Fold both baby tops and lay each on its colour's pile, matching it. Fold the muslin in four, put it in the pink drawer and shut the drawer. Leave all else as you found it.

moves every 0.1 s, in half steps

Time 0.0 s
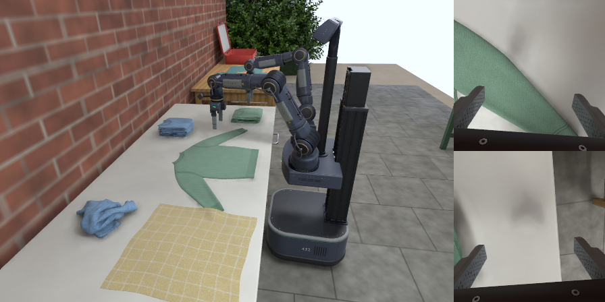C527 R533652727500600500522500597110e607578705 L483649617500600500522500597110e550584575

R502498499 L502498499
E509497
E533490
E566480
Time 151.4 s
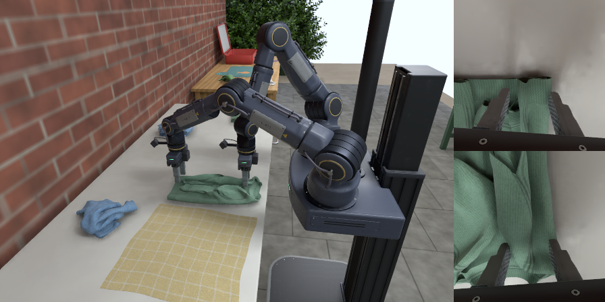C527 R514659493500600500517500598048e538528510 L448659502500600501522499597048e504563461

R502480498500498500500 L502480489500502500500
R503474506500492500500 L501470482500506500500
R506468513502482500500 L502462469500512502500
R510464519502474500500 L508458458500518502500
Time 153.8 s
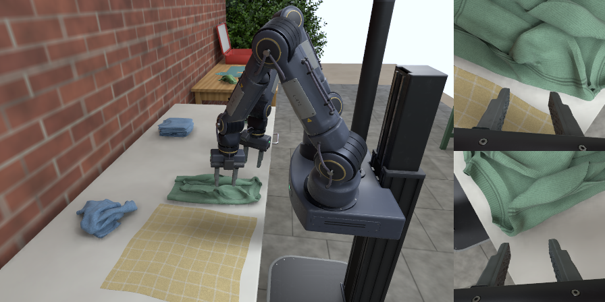C527 R520645501490599502410490542048e552519530 L496644464490599502599510509048e529522426

R507506493503468504500 L559506491498532502500
R508510488503472504500 L564512496498528502500
R505518485502478502500 L564520503498522502500
R502524479502486500500 L555528512498514500500
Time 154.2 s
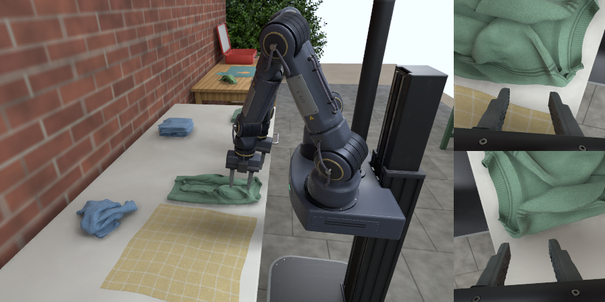C527 R521648499488599502403488523048e550520527 L508647464488599503599512488048e533520429

R500524480502490500500 L546530516498510500500
R501518484502494500500 L535524514
R502510489500496500500 L522514508500504500500
L511506502
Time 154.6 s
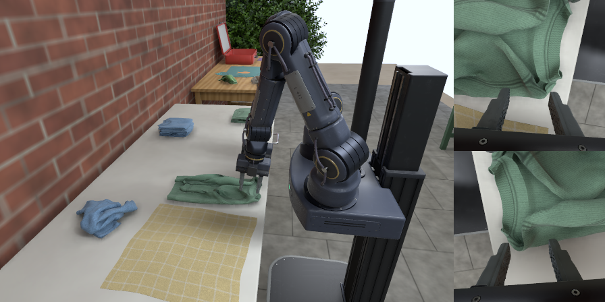C527 R521652496488599502402488517048e546522521 L516652467488599502598512483048e534521439

hold
R502500500
hold
R504504499 L504504499
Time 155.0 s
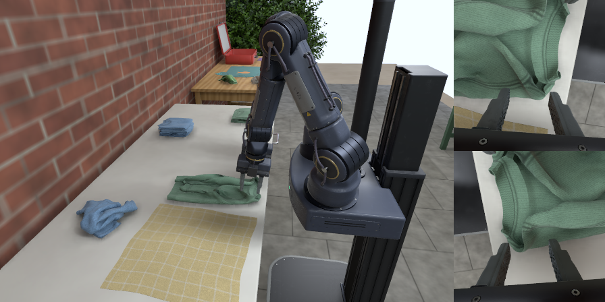C527 R521652495488599502402488517048e545522521 L516652467488599503598512483048e534521439

R506512499 L506512499
R508520499 L508520499
R508522499 L508522499
R508522499 L510522498500500498500
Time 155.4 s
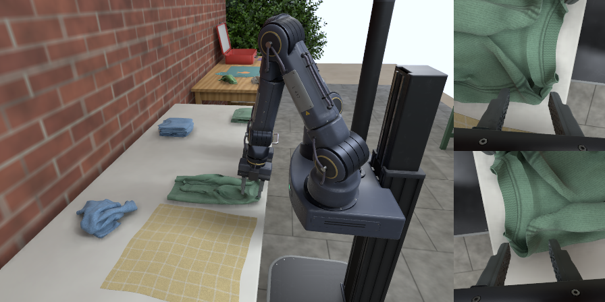C527 R522657495488599502402488517048e543524516 L517657466488599503598512483048e533523444

R508522501 L510522498
R510522498500500498500 L510524498
R510522498 L510522498
R508522499 L510522498498500500500
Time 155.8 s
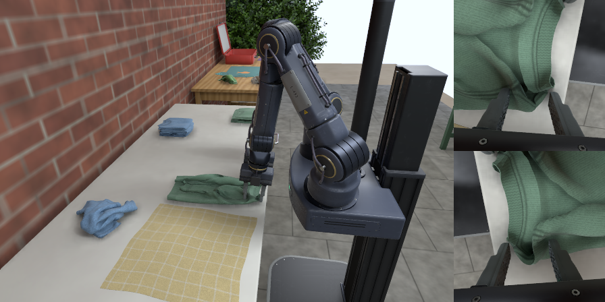C527 R524662495489599502402489517048e541527509 L519662466489599502598511483048e533526452

R508522499 L508522499
R508518499 L506518499
R504510499 L504514499
L504512499
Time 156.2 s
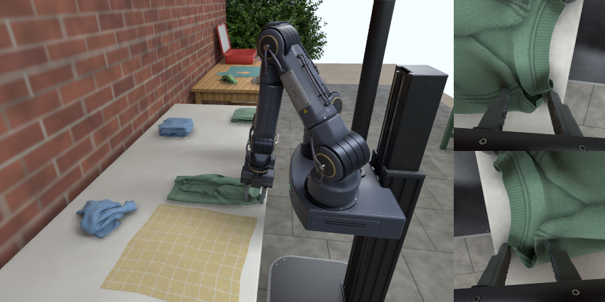C527 R525663495489599502402489517046e540528504 L519663466490599502598511483047e534528457

R504506499 L504508499500498500500
R504504499 L504504499
R504502499
R504500499 L504502499500500502500
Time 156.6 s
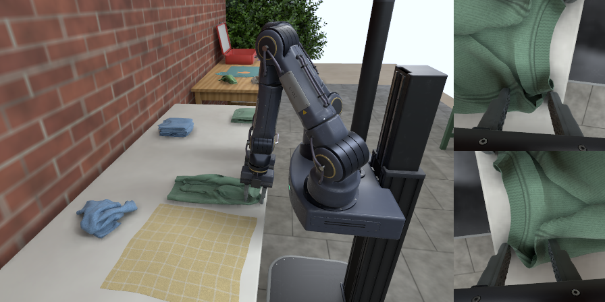C527 R525663495490599502402489517047e540528505 L519663466490599501598510483047e533528456

hold
hold
R504502499500500500500
hold
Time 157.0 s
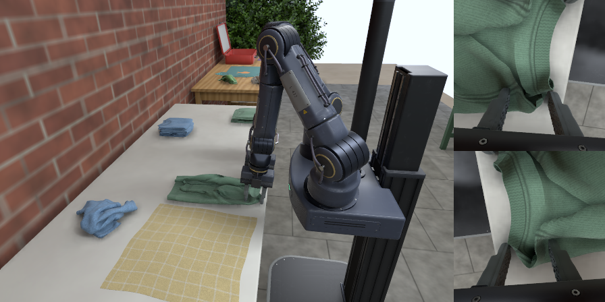C527 R525663495489599502402489517047e541528504 L519663466490599502598510483047e534528456

hold
R502502500500500500490 L504504499500500500460
R500502500500500500490 L502504500500500500460
R496502501500500500490 L498504500500500500460
R492502501 L492504501
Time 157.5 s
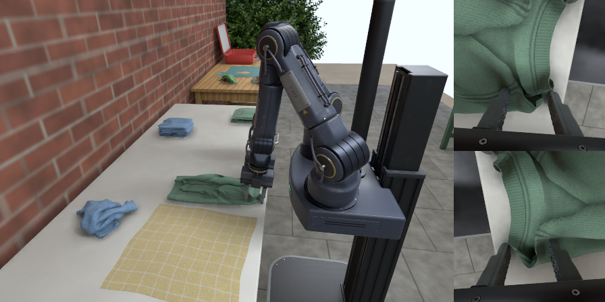C527 R525663495490599502402490517047e540528506 L519663466490599502598510483048e533528456

R484502503 L488502502
R484502503500500500490 L486502503500500502490
R482500503500500502490 L486502503500500500490
R486500503500500502490 L492502501500500500495
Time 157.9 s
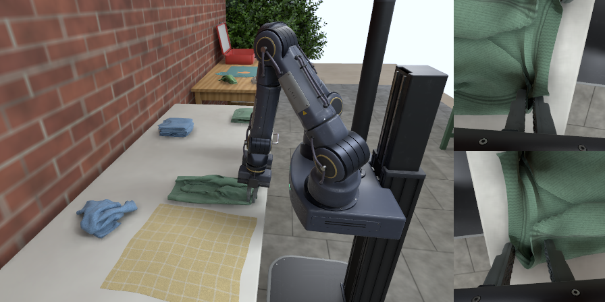C527 R522663496490600502402490517029e538529510 L517663467490599502598511483008e531528454

R490502502500500502490 L492504499500500500500
R496500501500500502490 L494504501500500500495
R498502500500500500490 L496502501500500500490
R500502500500500500491 L502502500500500500493
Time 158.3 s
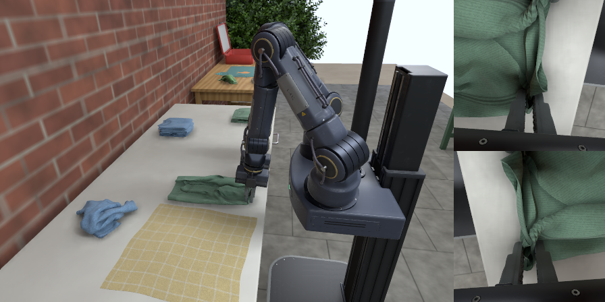C527 R520663496490599502402489517013e537529510 L515663467489599502598511483007e530528453

R502502500500500500493
R504504499500500500495 L502504500500500500493
L502504500500500500493
hold
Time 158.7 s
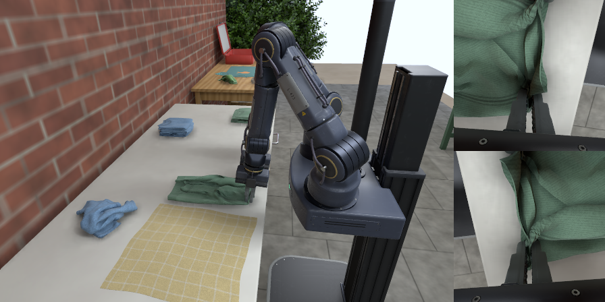C527 R520663496489599502402489517005e538529509 L515663467489599502598511483006e530528454

hold
R502504500500500500490
hold
hold
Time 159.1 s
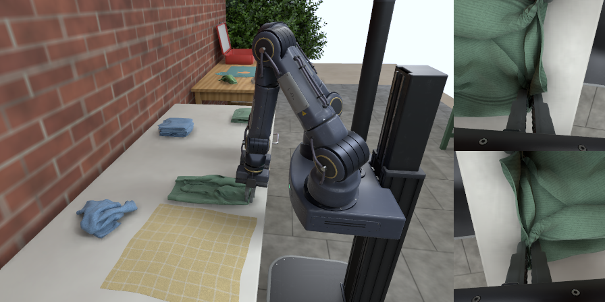C527 R520663496489599502402489517005e538529509 L515663467489599502598511483006e530528454

hold
R498492500500500498500 L498494498499500496500
R492480501499500496500 L490482500
R482468503499502494500 L480468502499500494490
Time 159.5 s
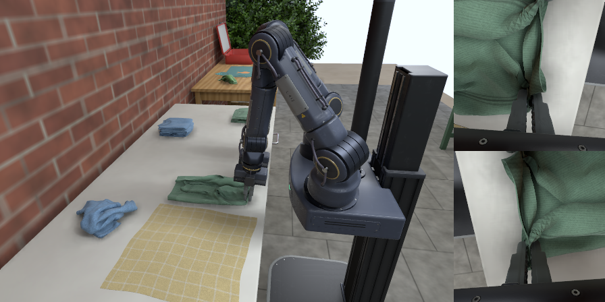C527 R519661496491600502402490517004e538528515 L513661467491600502598509483006e528528448

R476458502499502494500 L478456502499500494500
R474454503499500494500 L476452502499500494500
R474454503499500494500 L474454503499500494500
R472454505499500494500 L472456503499500494500
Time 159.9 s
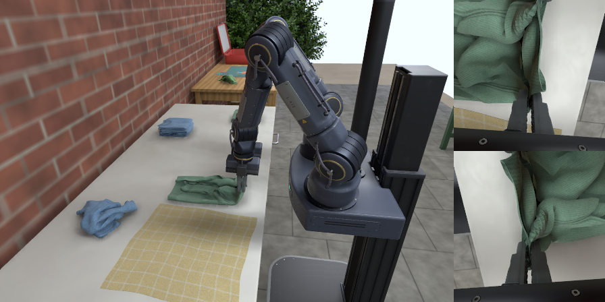C527 R513652497494600501402494518004e540527530 L509653468495600501598505483005e524525431

R472456503499500494500 L470456502499500494500
R470456503499500492500 L470456503499500494500
R470458503499500492500 L470458503499500492500
R468458504499500492500 L468460504499500492500
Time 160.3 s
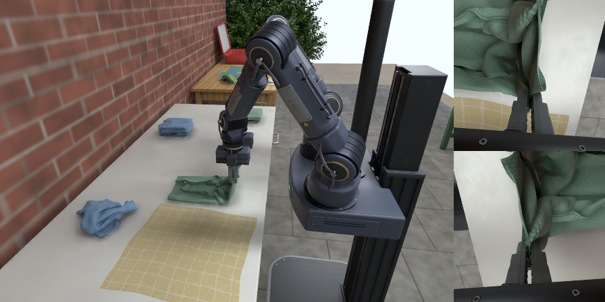C527 R506642497500600500402500517004e542527537 L501642468501600500599499483005e524525423

R468460504499500492500 L468460504499500492500
R466464504499500492500 L466462502499500492500
R462466505499500492500 L462464503499500492500
R460470505499500492500 L460470503496500491500
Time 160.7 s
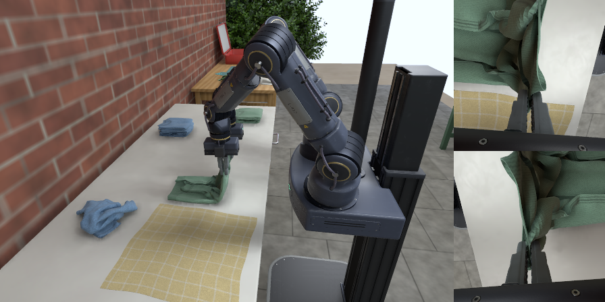C527 R498634498506600499402507517004e541528540 L493634469506600499598493483005e523526419

R458472506498500490500 L458474506496500491500
R454478506498500490500 L456480506498500490500
R452484507498500490500 L454484504498500490500
R452494507498500490500 L454494502498500490500
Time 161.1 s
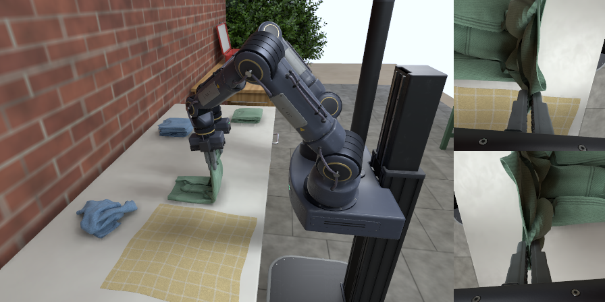C527 R488630500514599497402514517004e536532541 L483630470514599497598486484005e518530420

R452502507498500490500 L452502505498500490500
R452510507500500490500 L452510505498500488500
R454516506500500490500 L454516504498500490500
R458522506498500490500 L458522504499500492500
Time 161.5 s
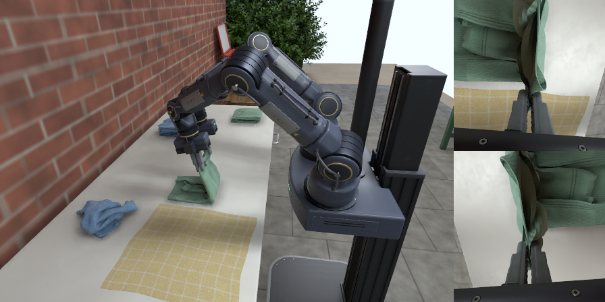C527 R478632501521598497404521517004e527540539 L474632471521598496596478484005e510538424

R460528505498500490500 L460528503499500492500
R462532505499502492500 L462532503498500490500
R464534505499502492500 L464534503499500492500
R467536506499500492500 L466538504499500492500
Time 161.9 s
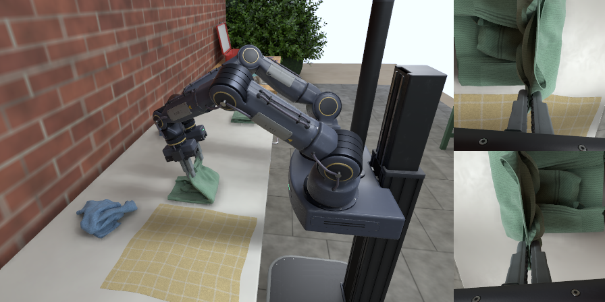C527 R470639502527596495406528517004e519551536 L465639472528596495595472484005e502548428

R469538506499500494500 L468538504497500492500
R468540504499500494500 L470540502497500492500
R470540503499500494500 L472540501499500494500
R472542503499500494500 L472542503499500494500
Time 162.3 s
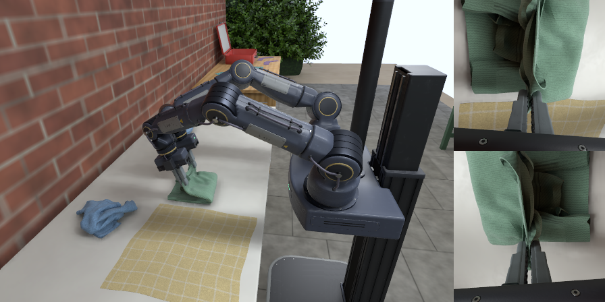C527 R462648503533594494407534517004e512564532 L457649472534594494593466484005e496560433

R472542505499500494500 L474542503499500494500
R476540504499500494500 L478540502
R482534503499500496500 L482532501499500496500
R488526502502500498500 L486524501
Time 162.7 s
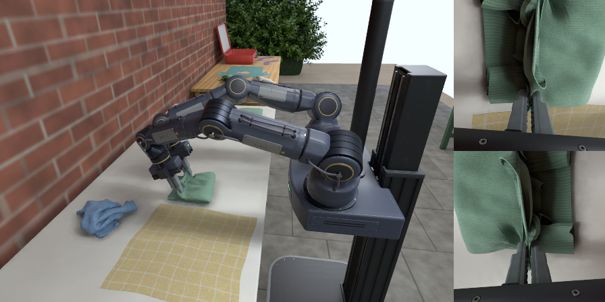C527 R457657503537593493409537516004e508577527 L452657473537593493591462485005e493572438

R492518501502500498500 L492518499500500498500
R498508500 L498508498
L502502500
hold
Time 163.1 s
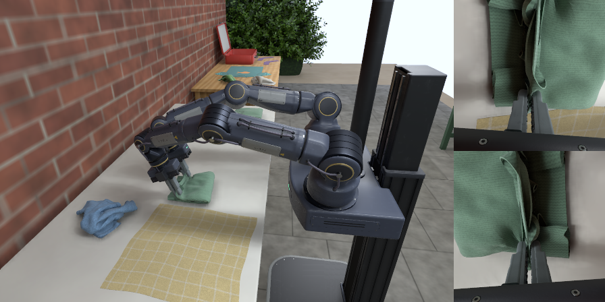C527 R456658503538592494409538516004e507581525 L451659473537592493591462484005e492576439

hold
R500498500500500500532 L500498500500502500531
R496498501498498502500 L496496501500502502500
R488500502499498508500 L488498502501500506500
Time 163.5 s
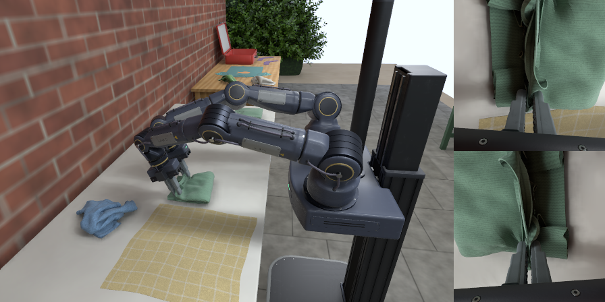C527 R455658504536593493408537516004e507582525 L450659473536593493591463484015e492576439

R481500506502500512500 L480498504502500512500
R475500507503500516500 L474500505503500516500
R470498505503500518500 L470498505503500518500
R469496506504500520500 L469498506504500520500
